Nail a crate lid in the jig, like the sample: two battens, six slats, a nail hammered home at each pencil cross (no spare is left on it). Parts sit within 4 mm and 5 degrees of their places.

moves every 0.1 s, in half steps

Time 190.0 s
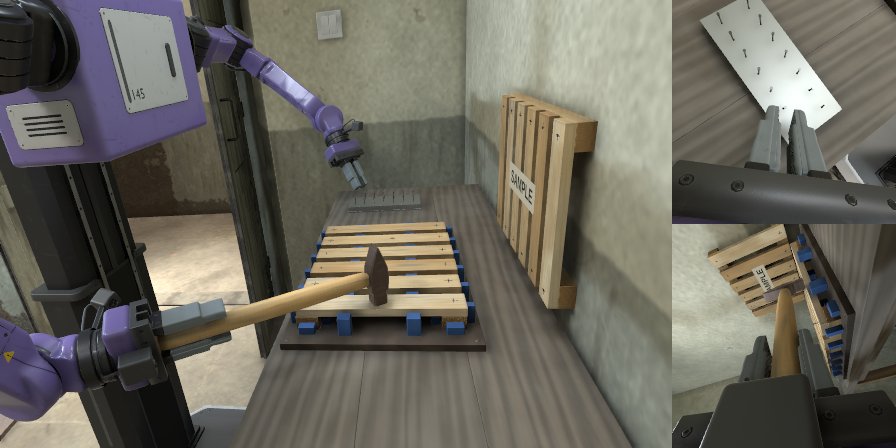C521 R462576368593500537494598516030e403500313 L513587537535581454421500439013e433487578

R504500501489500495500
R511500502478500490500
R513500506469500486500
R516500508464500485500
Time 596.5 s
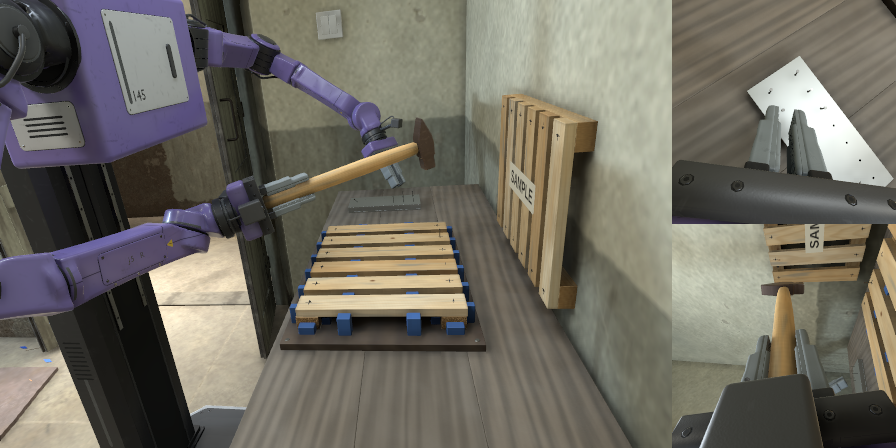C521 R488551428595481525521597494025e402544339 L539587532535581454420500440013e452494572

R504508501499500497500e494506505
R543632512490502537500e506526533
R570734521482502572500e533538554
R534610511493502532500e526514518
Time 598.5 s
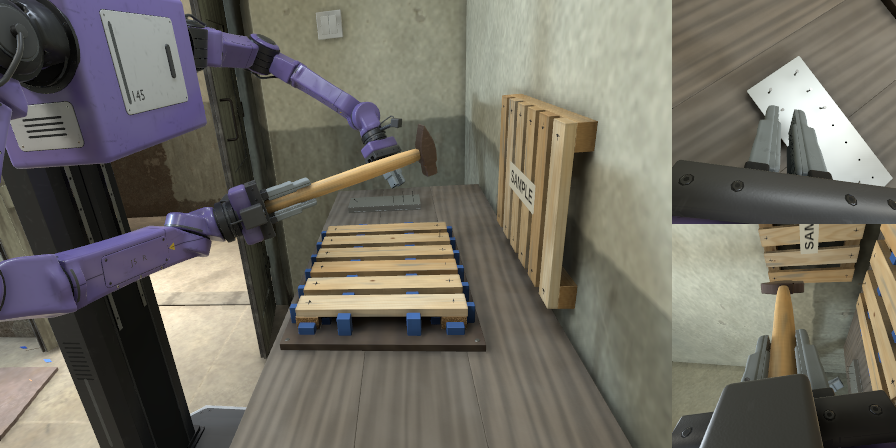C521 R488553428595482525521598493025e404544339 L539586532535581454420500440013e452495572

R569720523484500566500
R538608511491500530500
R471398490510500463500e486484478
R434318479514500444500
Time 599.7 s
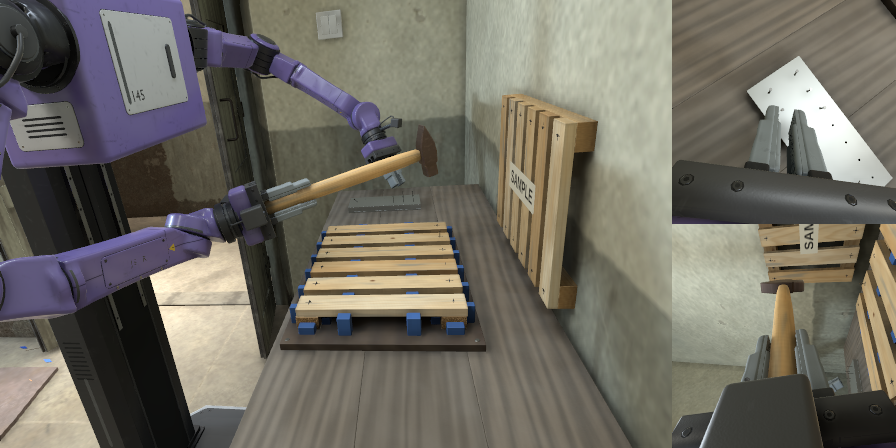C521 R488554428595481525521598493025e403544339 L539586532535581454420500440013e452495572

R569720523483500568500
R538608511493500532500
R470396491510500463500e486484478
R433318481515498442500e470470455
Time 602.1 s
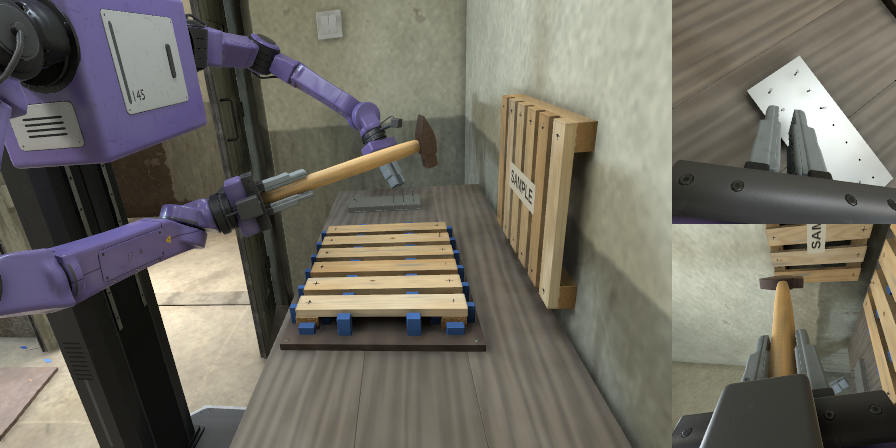C521 R488549427595482525521598494025e404543337 L539587532535581454420500440013e452494572

R500498507497498493500
R507524514494496501500
R545648526485494540500
R575742529479496573500
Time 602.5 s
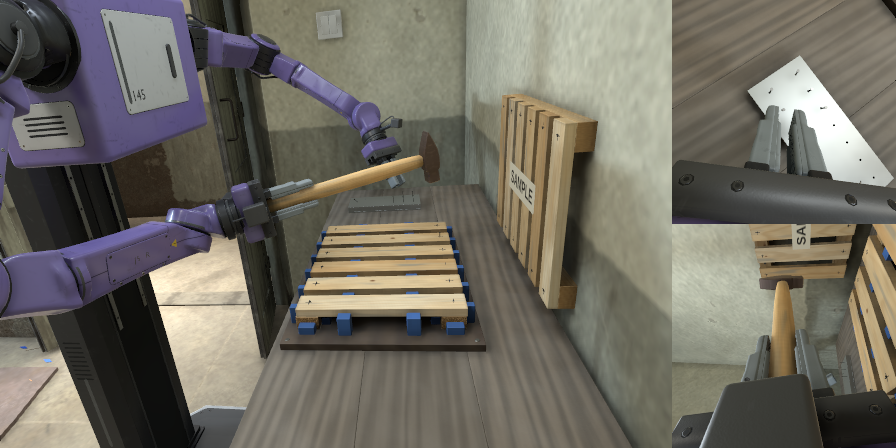C521 R491560430596493528511599489025e406543338 L539587532535581454420500440013e452494572

R535614512490498532500e534512518
R468400490509500465500
R434322479514500444500
R456366487513500456500
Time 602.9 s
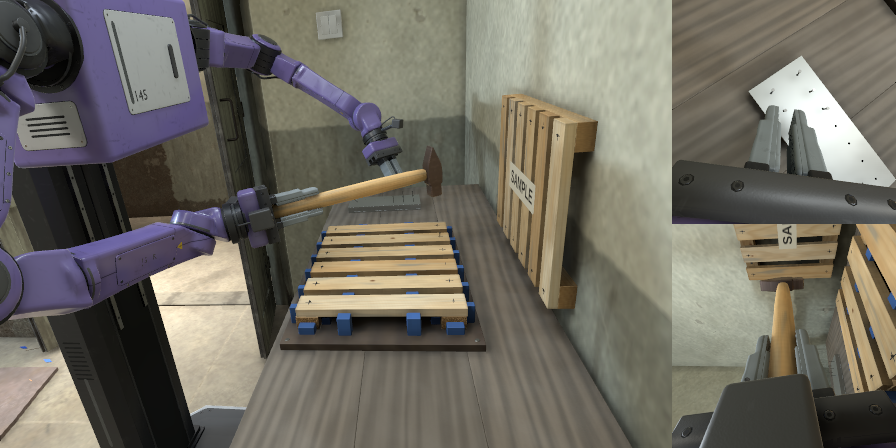C521 R490555429595488528516598490025e408543338 L539587532535581453420500440013e452495572

R520576506495500518500
R570718521483500568500
R538608511490500532500e511518522
R471396490510500463500e483486479
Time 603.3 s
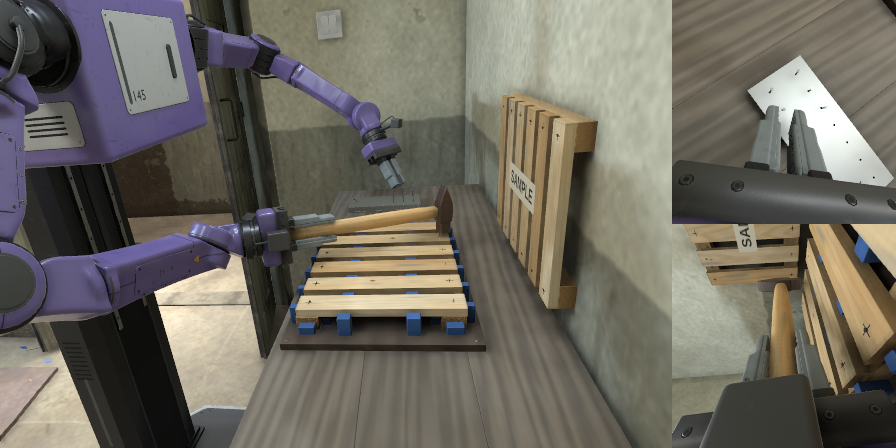C521 R496572431596504528500599486025e412546342 L539587532535581454420500440013e452495572

R431318480517500444500
R445340482
R470426491508500471500
R494474498502500489500
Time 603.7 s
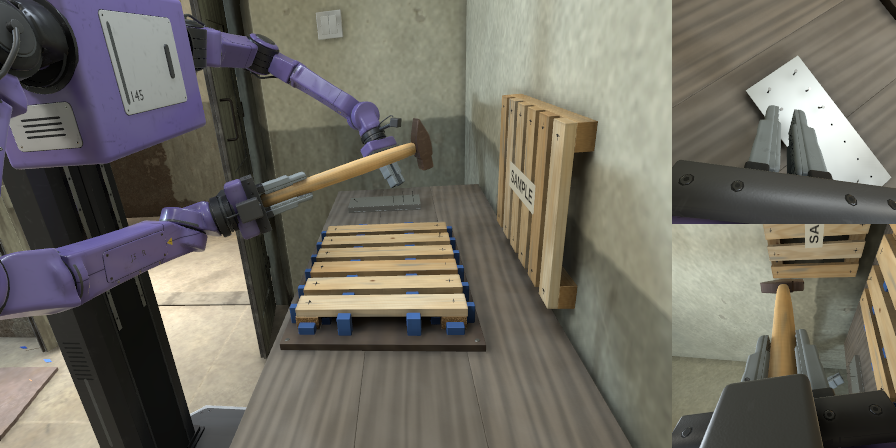C521 R487550429594482528521597492025e407542337 L539586532535581454420500440013e452495572

hold
hold
hold
hold
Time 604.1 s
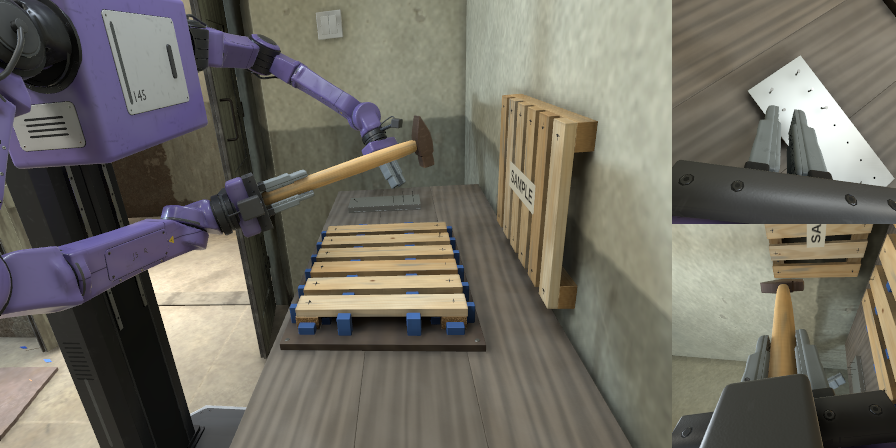C521 R488550429594482528521597492025e407542337 L539587532535581454420500440013e452495572

hold
R501498498503502495500
R510522500502504504500
R550646512492504543500
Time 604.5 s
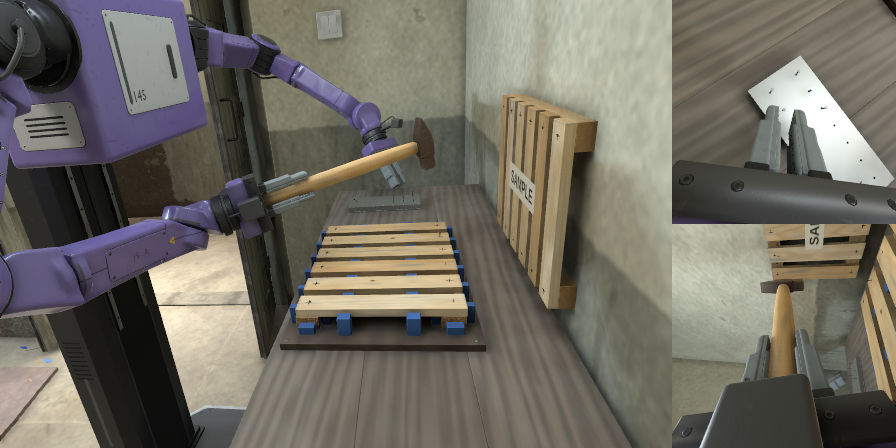C521 R488552429595483527519598492025e407542337 L539587532535581454420500440013e452495572

R577742521484502574500
R537614510493500532500
R469400489510500463500e485486480
R433322481514500444500
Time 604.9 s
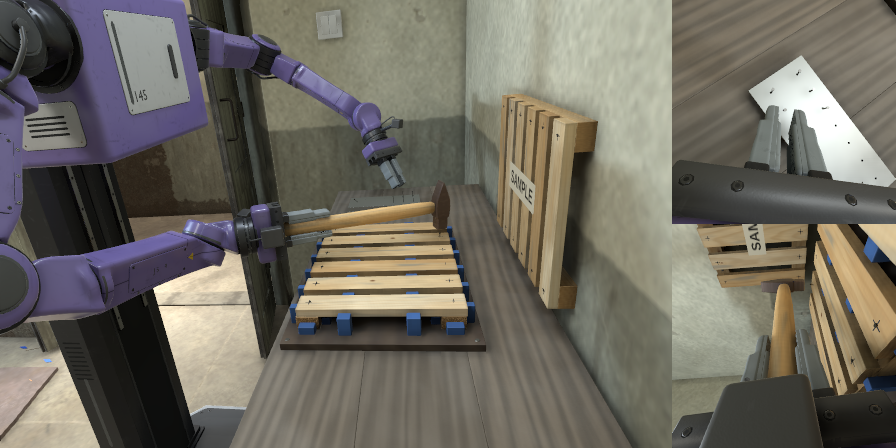C521 R493564430596498526505599489025e410545341 L540587532535581454420500440013e452495572

R454366486513500456500
R520576506495500518500
R570720521483500568500
R538608511490500532500
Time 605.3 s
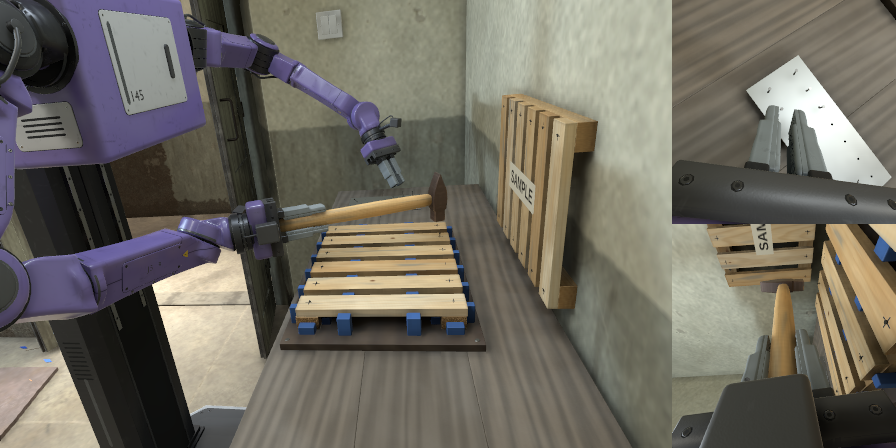C521 R495572430596506526497599487026e409545341 L539587532535581454420500440013e452495572

R470398491510500463500e483486479
R431320480514500444500
R452364485513500456500
R521574505495500518500
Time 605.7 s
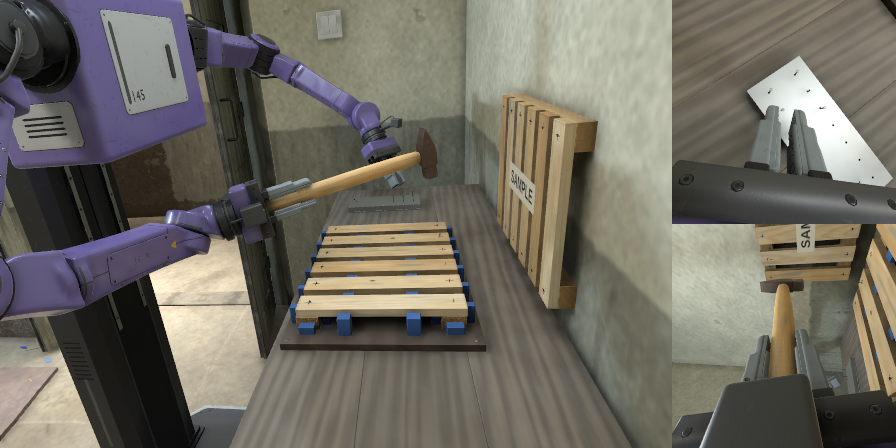C521 R488553428595484526519598492025e407543338 L539586532535581454420500440013e452495572

R572718522483500568500
R540608513491500530500
R470396491510500463500e486486478
R431318480515498442500e468470454
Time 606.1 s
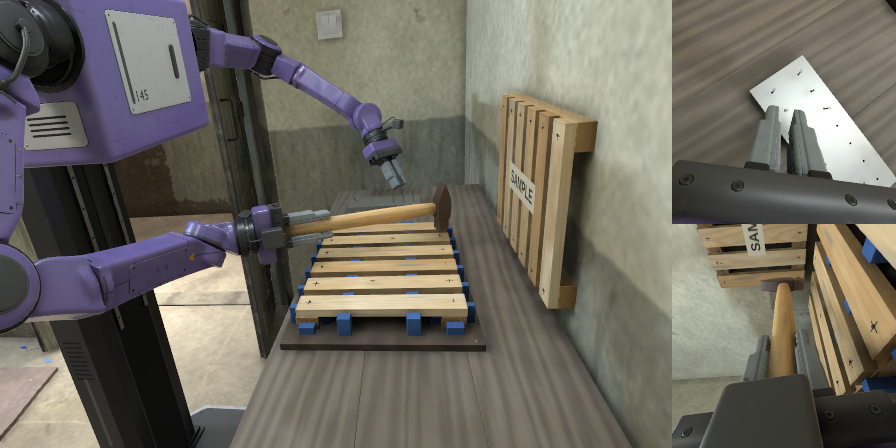C521 R493565430596498526506599489025e409546342 L540588533535581453420500440013e452495572

R444338483e476476467
Re492490487
hold
hold
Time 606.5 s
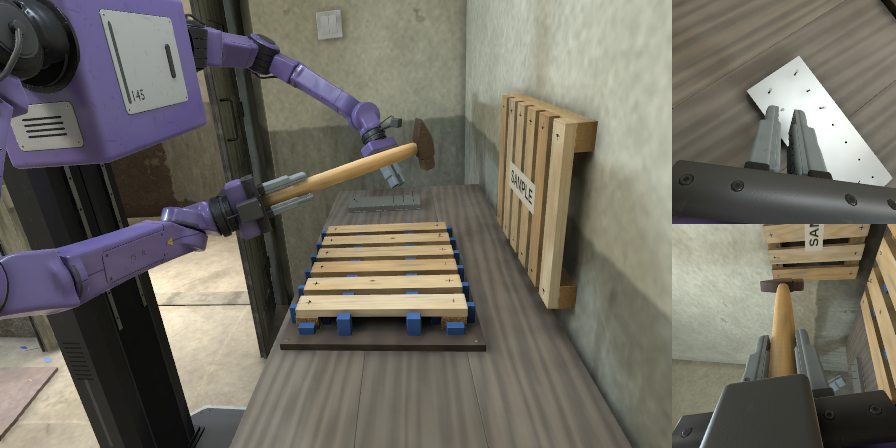C521 R488551428595482526521598493025e406543337 L539587532535581454420500440013e452494572

hold
hold
R497494498
hold
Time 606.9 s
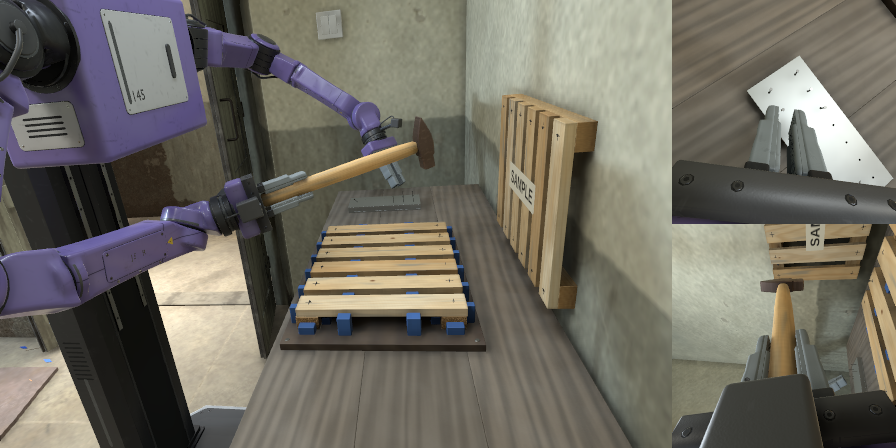C521 R488550428595481526521598493025e406542337 L539587532535581454420500440013e452494572

hold
R500498500
R506522502499498502500
R547648513488498543500
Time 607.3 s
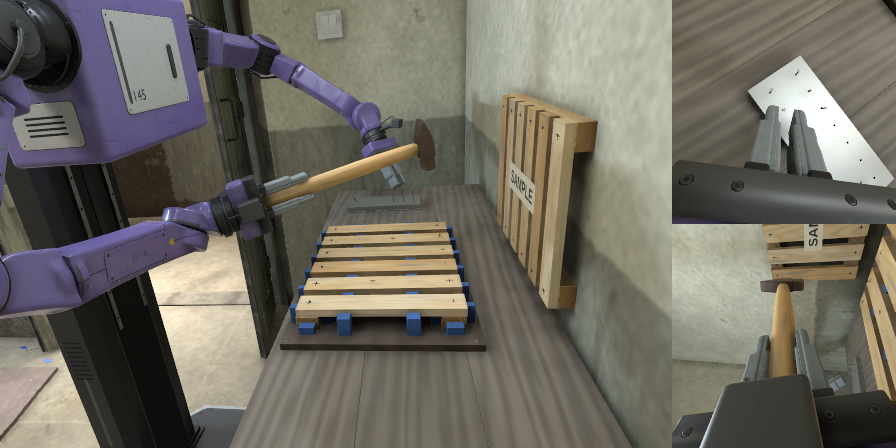C521 R488552428595483527519598492025e406542337 L539587532535581454420500440013e452494572

R576744523481500574500
R537614510492500533500
R468400490510500463500e485486480
R433322481514500444500
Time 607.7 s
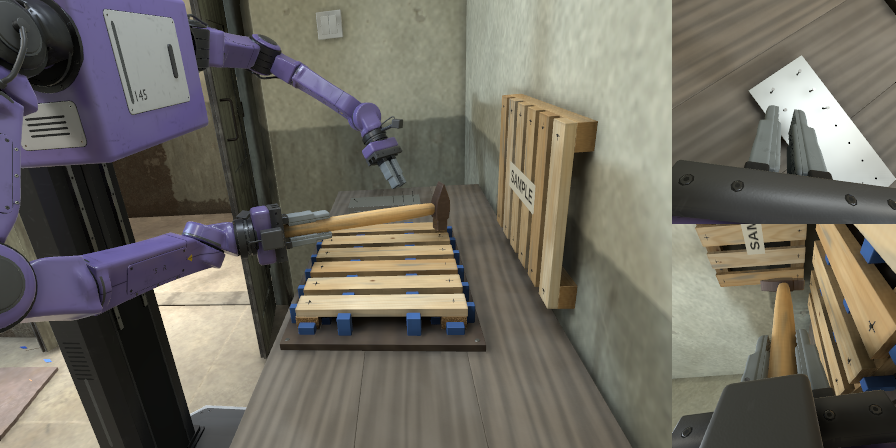C521 R493565430596498527505599489025e409545341 L540587533535581453420500440013e452494572

R454366486513500456500
R520576506496500519500
R570718521483500568500
R538608511491500530500e510518524
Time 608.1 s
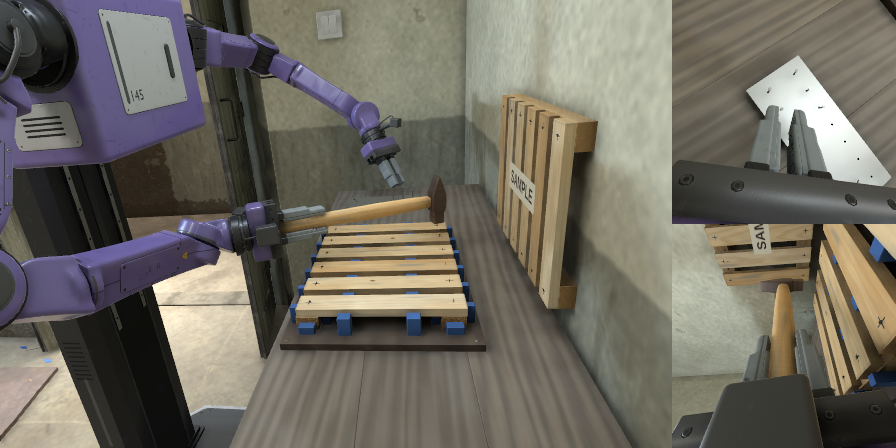C521 R495573430596506527497599487026e408545341 L539587532535581454420500440013e452494572

R468396490509500462500e480486479
R427320479515500442500e466470455
R450362485513500456500
R521572505496502517500
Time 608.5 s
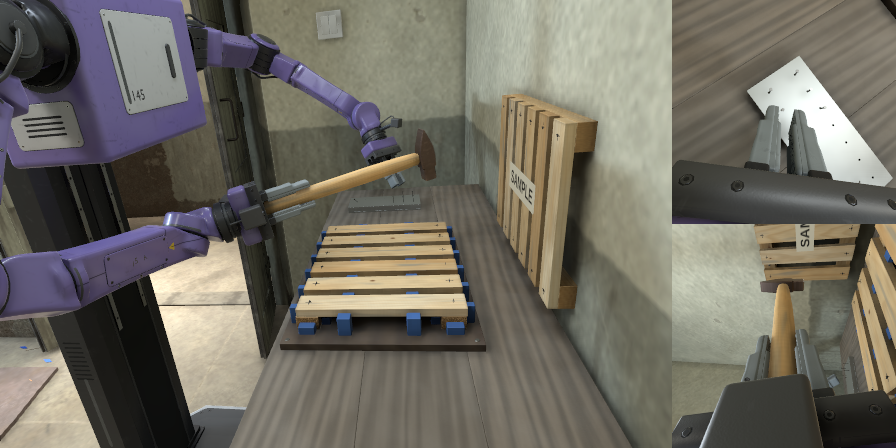C521 R488554428595484526519598492025e406543338 L539586532535581454420500440013e452494572

R576716523483500568500
R543606512492500533500
R470396491510500463500e484486477
R426320481515500442500
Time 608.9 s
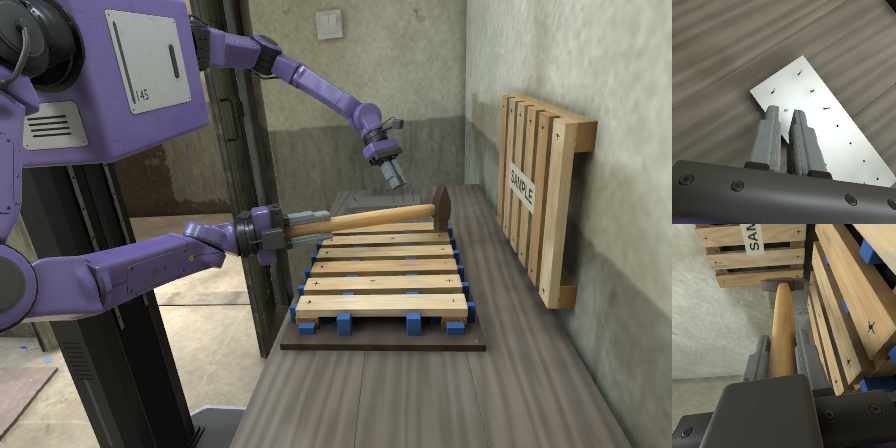C521 R493565430596498527505599489025e409545341 L540588533535581453420500440013e452494572

R439340483514500447500
hold
hold
hold
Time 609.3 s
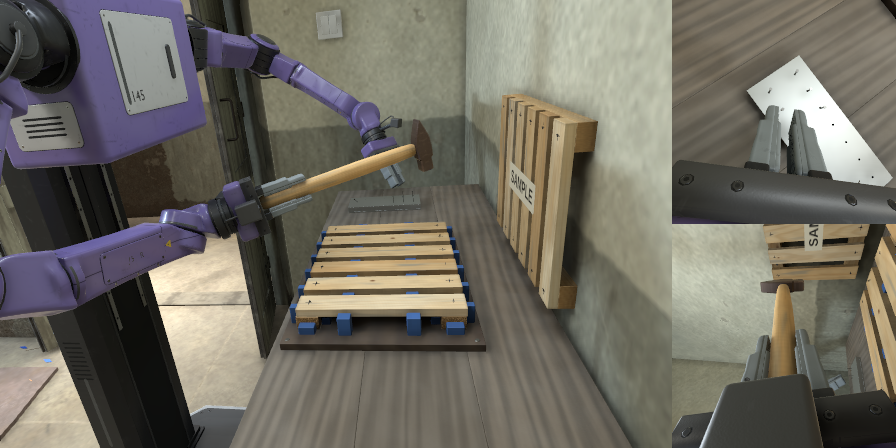C521 R487551428595481526521597493025e405543337 L539587532535581454420500440013e452495572

hold
hold
hold
R498494499
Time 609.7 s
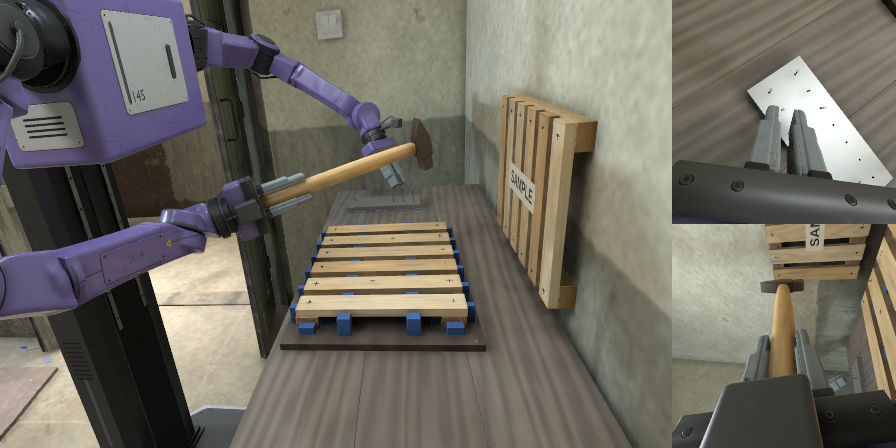C521 R487551428595481526522597493025e405543337 L539587532535581454420500440013e452495572

hold
R500490500
R505508503499500504500
R549632514488500543500
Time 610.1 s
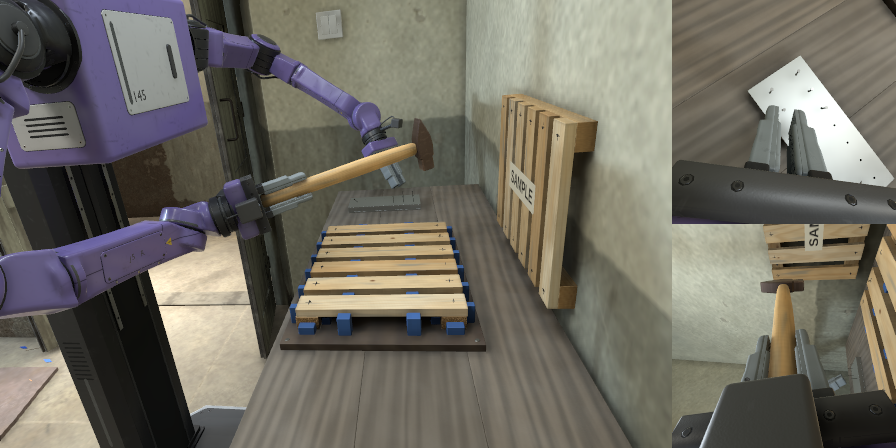C521 R487552428595483526519598493025e405543337 L539587532535581454420500440013e452495572

R581732524481500574500
R539610510490500532500e534512518
R467400492510500463500e504478473
R429318480516500441500e485464451
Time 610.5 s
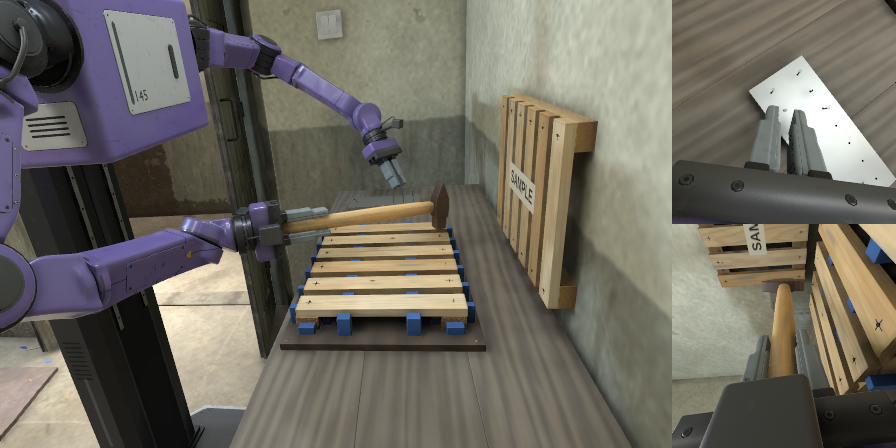C521 R492563430596498526505599488025e409545340 L540587532535581453420500440013e452495572

R451366486513500456500
R523576506496500519500
R576718523483500568500
R543608512491500530500e513518523
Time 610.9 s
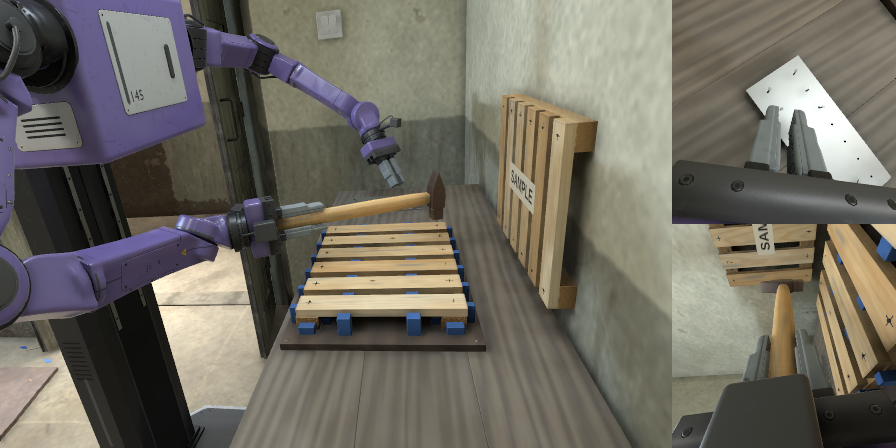C521 R495571430596507526496599487025e410544340 L539587532535581454420500440013e452495572

R468400490510500463500e481484478
R427318479516500441500e466470455
R448364484512500455500
R521574505495500518500
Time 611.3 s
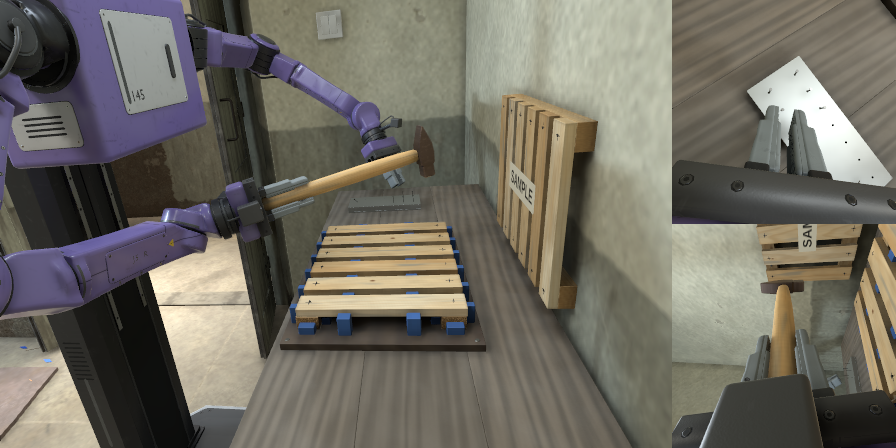C521 R487553428595484526518598492025e408542337 L539586532535581454420500440013e452494572

R577718521483500568500
R543608512493500532500e513518523
R468398490510500463500e482486480
R427318479515500442500
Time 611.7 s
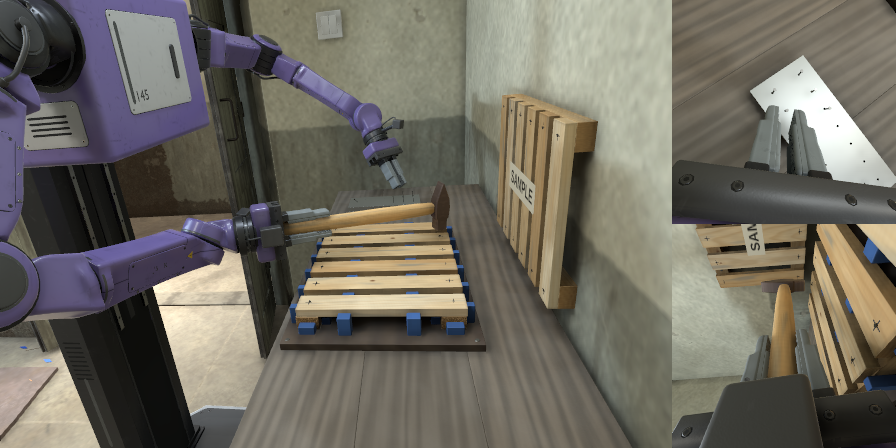C521 R493564430596499527505599489025e410545340 L540588533535581453420500440013e452495572

R448364484512500455500
R523574506495502518500
R577718521484500566500
R544606513493500532500
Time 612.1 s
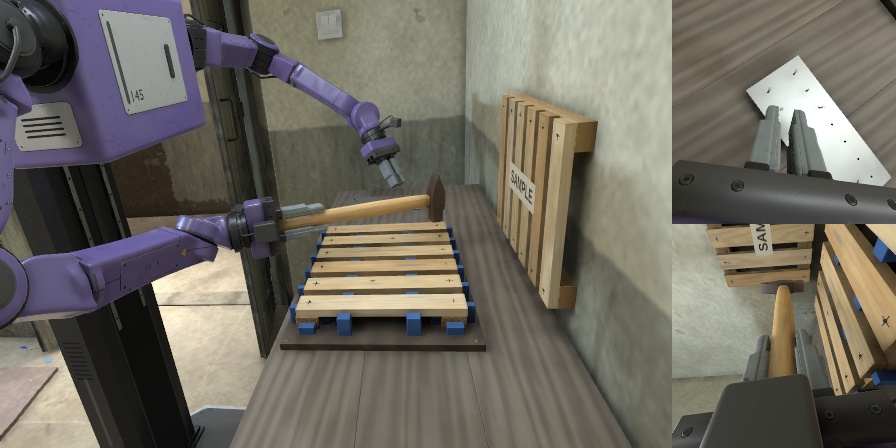C521 R495572430596508526496599486026e409544340 L539587532535581454420500440013e452494572

R468396490510500461500e484484477
R425316478516500441500e464470456
R448364484512500455500e476482471
R521572505496500517500
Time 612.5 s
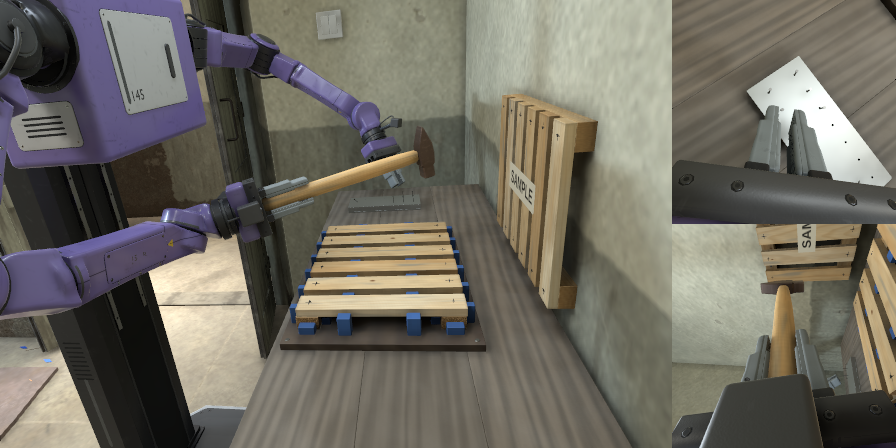C521 R487553428595484526518598492025e407542337 L538586532535581454420500440013e452494572

R579718522483500568500
R543606512493502532500
R468398490510502463500
R424316480516500441500e467468456
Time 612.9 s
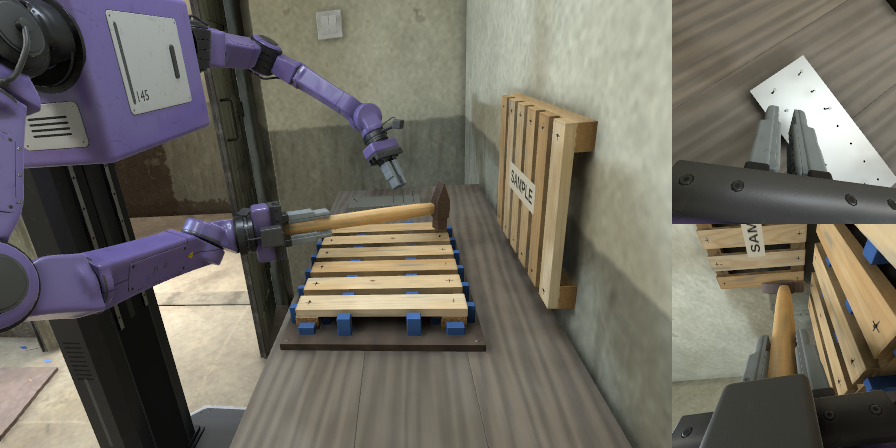C521 R493564429597498526505599488025e410545341 L540588533535581453420500440013e452495572

R448364484512500455500e478480473
R523572506495500518500
R579718522483500568500
R543606512493500532500
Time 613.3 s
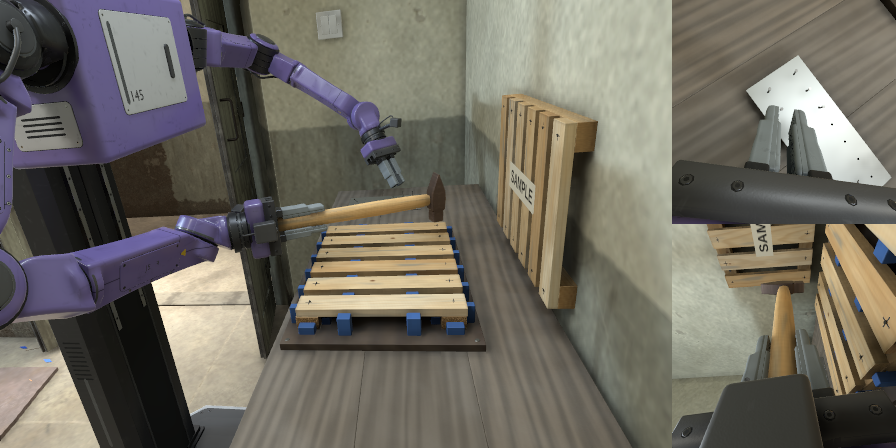C521 R495572430596507526496599486025e409545340 L539587532535581454420500440013e452495572

R468396490511500462500e484484477
R425316478516500441500e466470455
R438340482514500447500
R468426490
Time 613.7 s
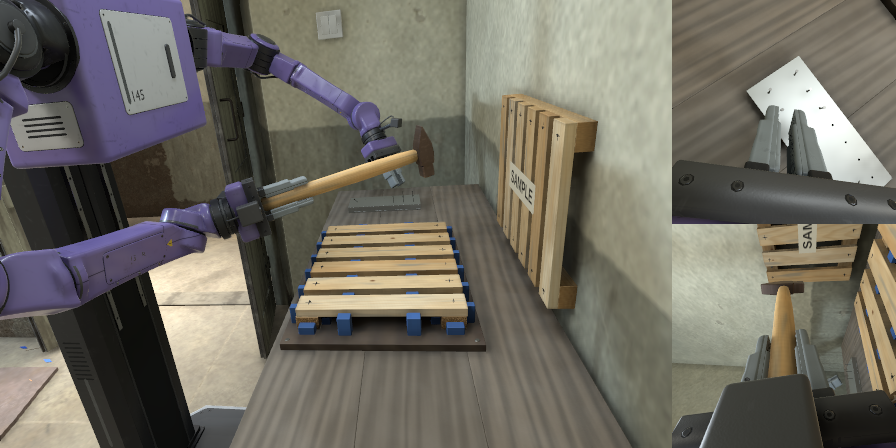C521 R487551427595483525520598493025e407542337 L539586532535581454420500440013e452495572

hold
hold
R502494501
hold
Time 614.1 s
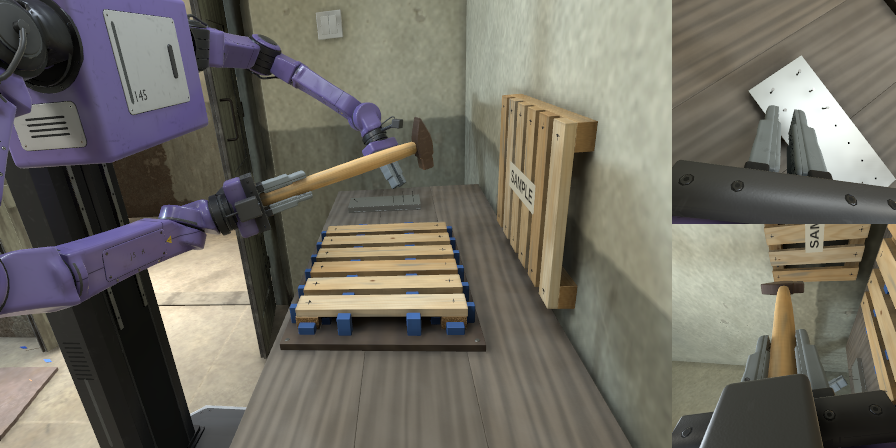C521 R487550428595482525520598493025e406542336 L539587532535581454420500440013e452495572

hold
hold
L503520495505498503500
L506536492510498507500
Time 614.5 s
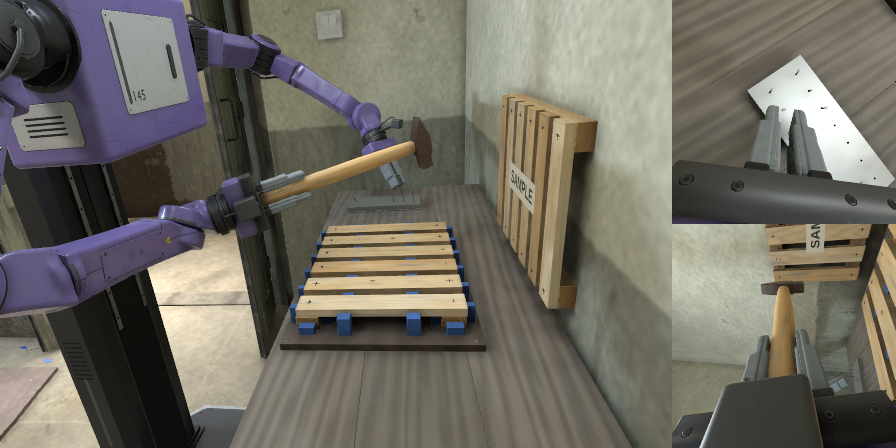C521 R487550428595482525521598493025e406542337 L539588532535582455420500440013e452495572

L506540492510500507500
L503530495
L501516498503500502500
hold
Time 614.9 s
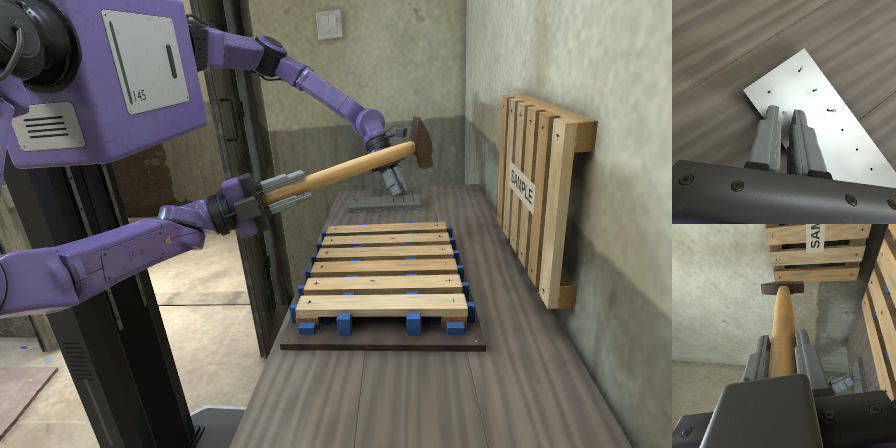C521 R487550427595482525521598493025e406542337 L540593531532585458420500440013e456496569

hold
hold
hold
L498500499500500500495
hold
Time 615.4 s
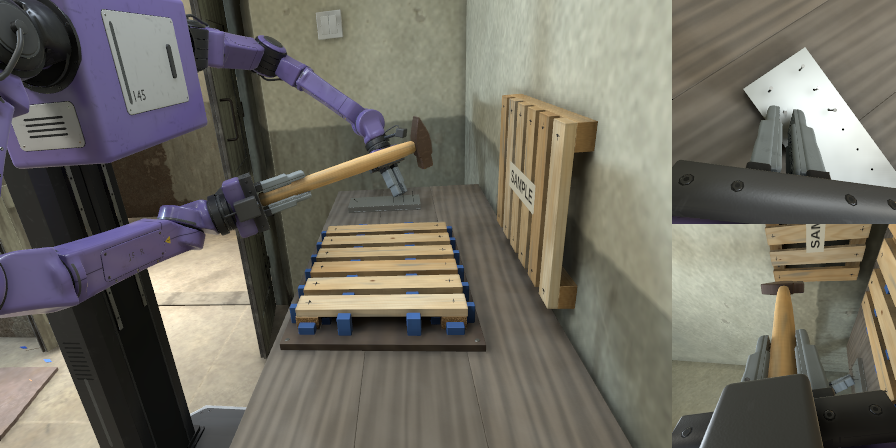C521 R487550428595482525521598493025e406542337 L540593531532585458420500439006e456496569

L500500500500500500497
hold
hold
hold
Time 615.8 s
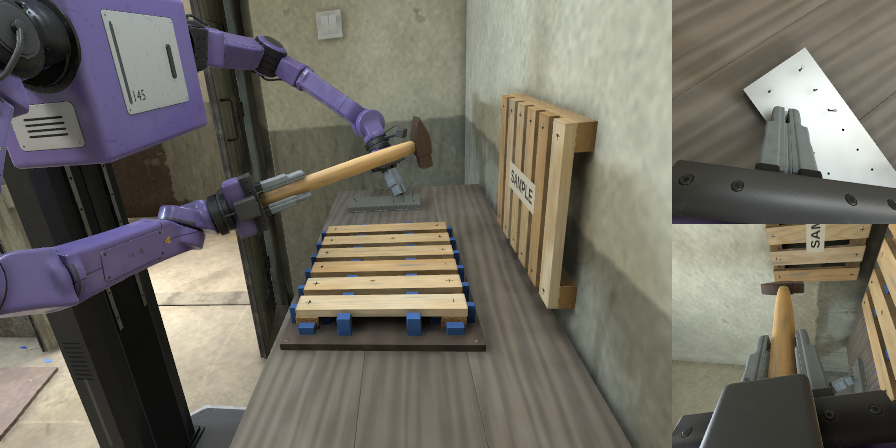C521 R487550428595482525521598493025e406542337 L540593531532585458420500440002e456496569

hold
hold
R514514466499494497500 L498494499490500493500
R527532429497488501500 L499486497480500486500
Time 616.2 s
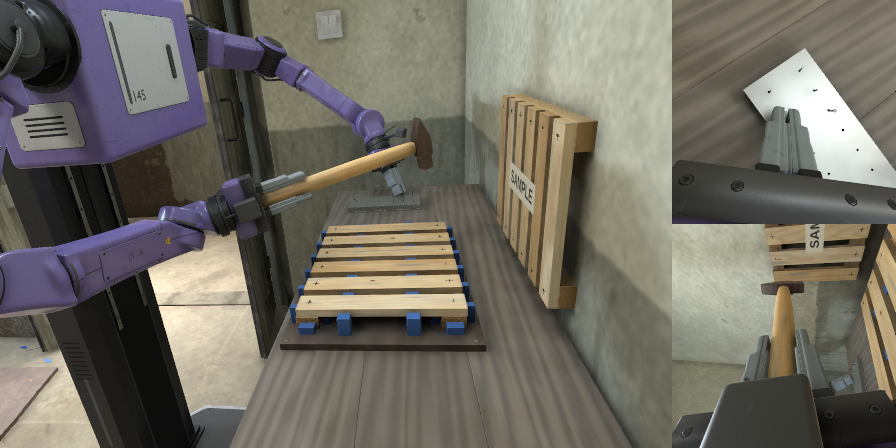C521 R488551426595482527520598493025e406541336 L540593531533583456420500440002e456496569

R539548396498484503500 L501478498481500485500
R543556384498484503500 L501474498486500488500
R537568392498488503500 L505480493490500490500
R533576409498490503500 L507488490487500491500
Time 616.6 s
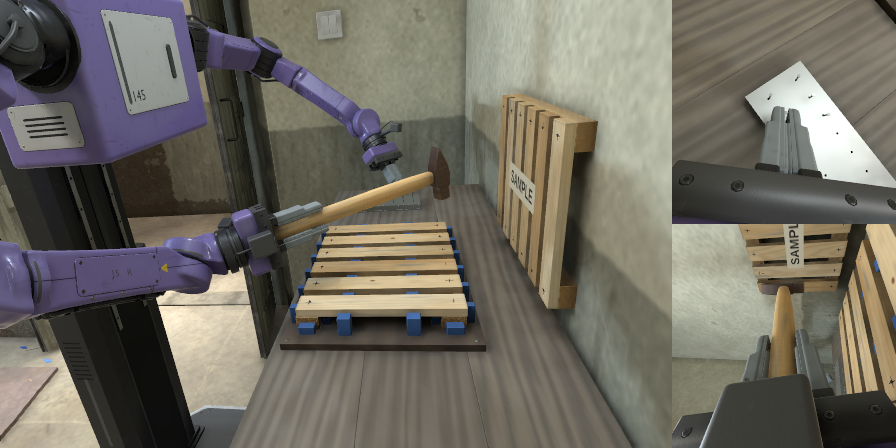C521 R494561409592487536517598493025e407529325 L540589530539577449420500440002e453497571

R522560440 L507500490488500492500
L505506493
R503510488 L501522498
L500532500
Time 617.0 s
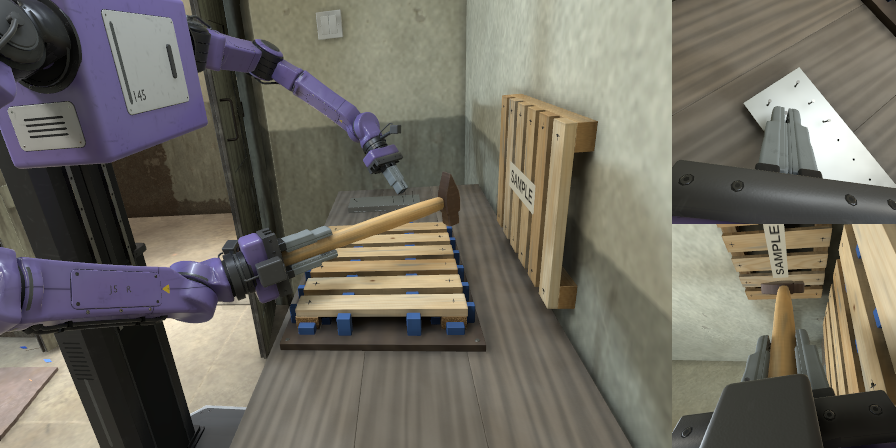C521 R496567403592489538515599492025e407527323 L541590529541573446420500440003e453498571

L497530501
L497518501502500501504
L499470497
L502426487
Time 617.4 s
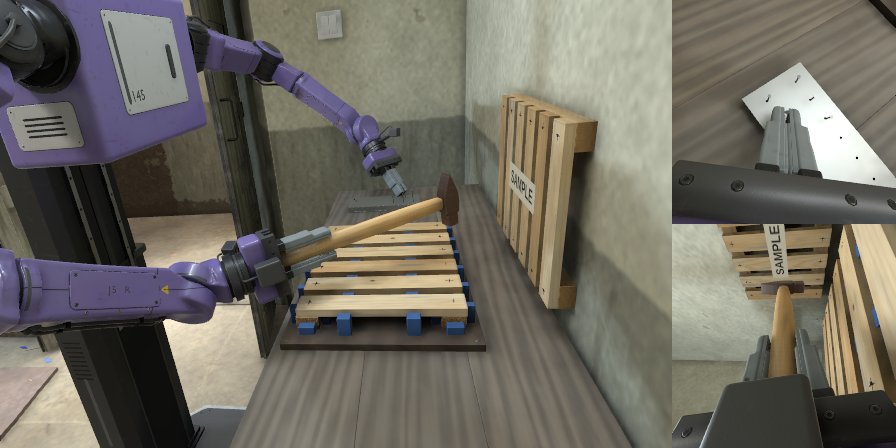C521 R496567403592489538515599492025e407527323 L541591529541574446420500440002e454499570

L502410451500504500500
L497426408502508501500
L496458371502510501500
R500496500503498495500 L500480350502512501500
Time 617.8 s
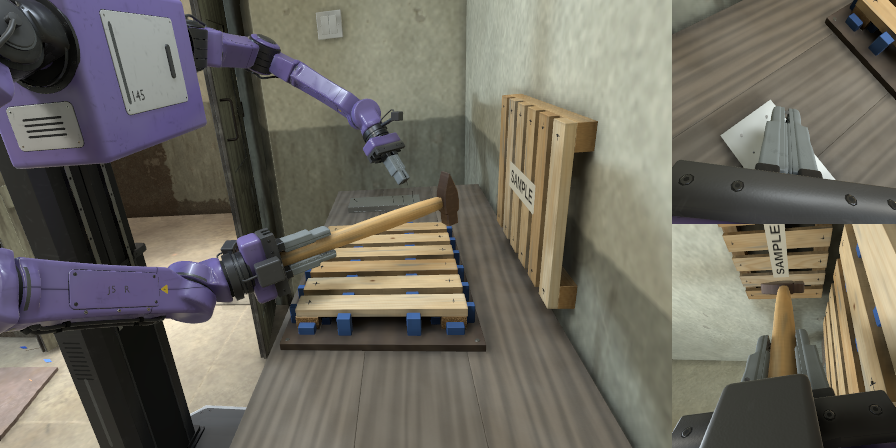C521 R496567403592489538515599492025e407527323 L541580516539574445418500443002e453495571

R503498499 L501492346502512501500
L501496343502512501500
L499496345502512501500
L499496345502512501500
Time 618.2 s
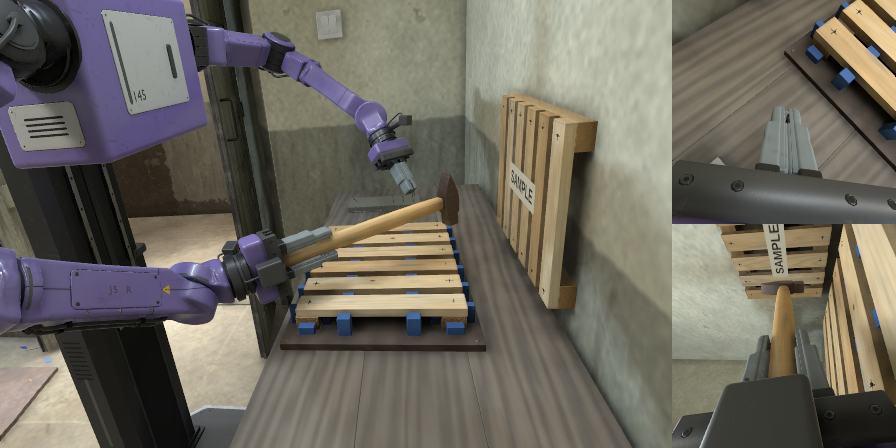C521 R496567403592489539515599492025e407526323 L541580491534575444414500448002e463494565

L498496344502512501500
L499498345502512501500
L499498345502512501500e581498413
L499496345502512501500e576500406
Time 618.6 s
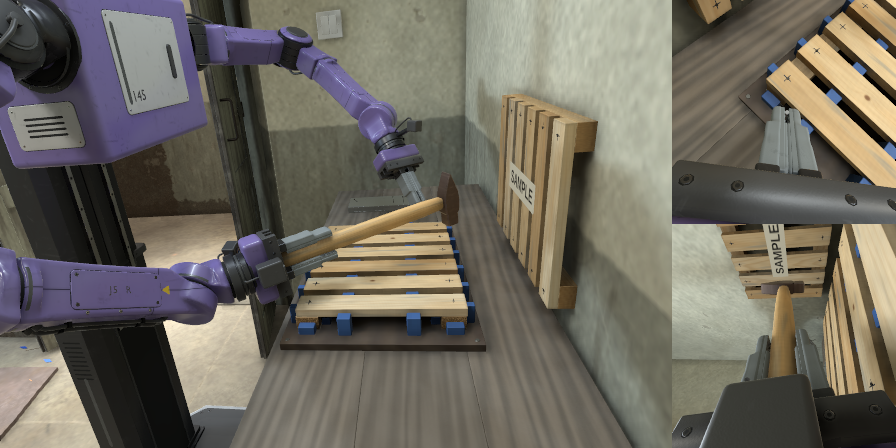C521 R496567403592489539515599493025e407526323 L542579466530576442411500454002e476493554

L498496344502512501500
L499500345502512501500
L502514351503512499500
L505526365503510499500
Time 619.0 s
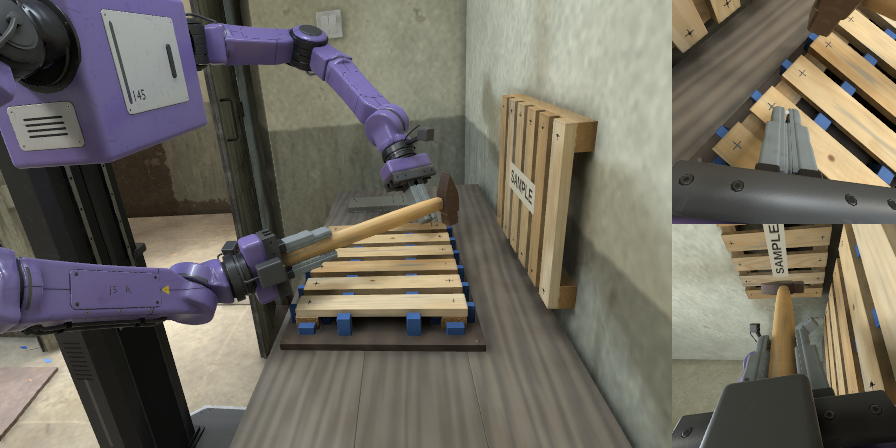C521 R496567403592489539515599493025e407526323 L542580442525577441408500460002e487494537

L504526406
L503514446
hold
hold
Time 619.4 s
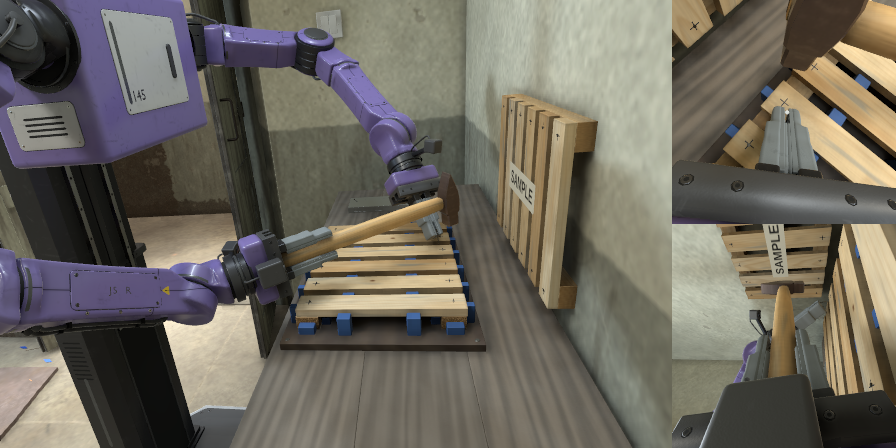C521 R496567403592489539515599493025e407526323 L542583433524577441408500462002e491497526

hold
hold
hold
L505504489511500505500
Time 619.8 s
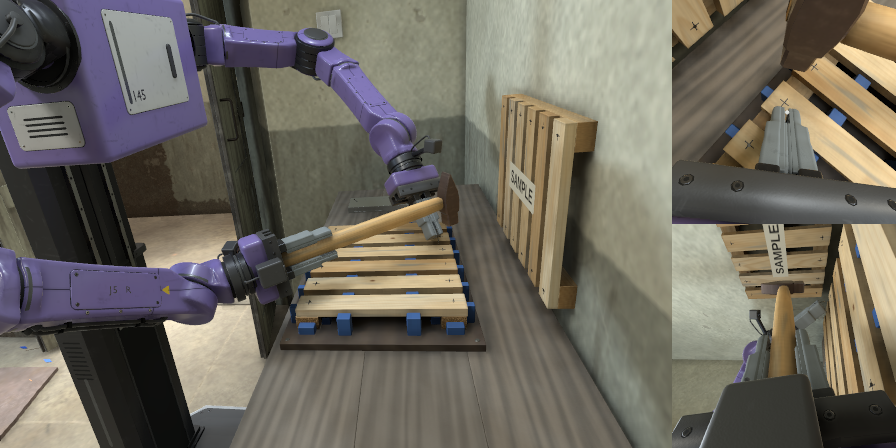C521 R496567403592489539515599493025e407526323 L542583433524577442408500462002e491497526

L511506481520500509500
L510506478520500509500
L507506486
L502506494
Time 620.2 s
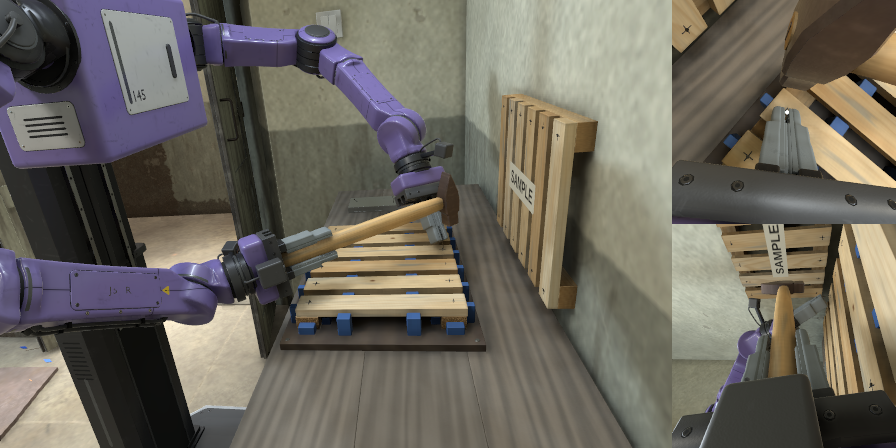C521 R496567403592489539515599493025e407526323 L544584430521584449407500462002e493496519

L500506500
hold
L498504499
L501504496
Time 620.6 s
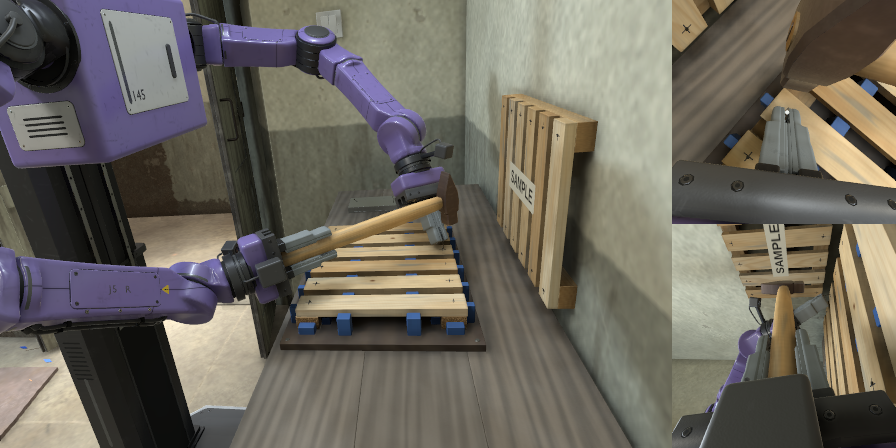C521 R496567403592489539515599493025e407526323 L544584430521583449408500462002e493496519

hold
L501508496
L499512497
hold
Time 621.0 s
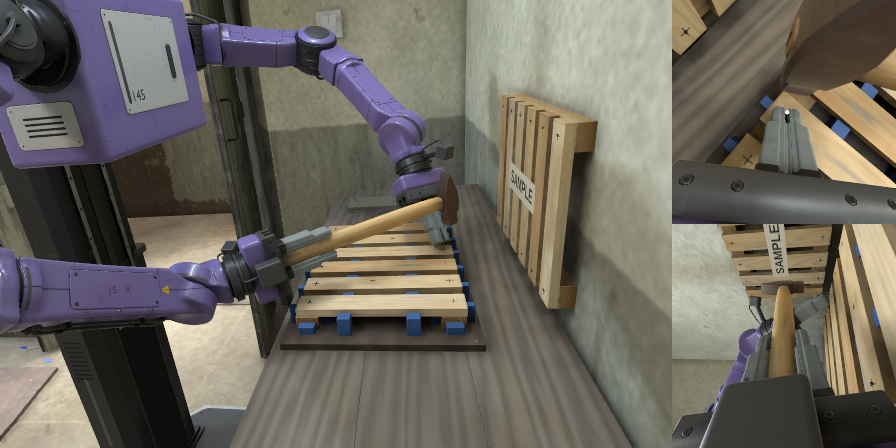C521 R496567403592489539515599493025e407526323 L544585429521583449408500462002e493497518

hold
L497508501502500501504
hold
hold
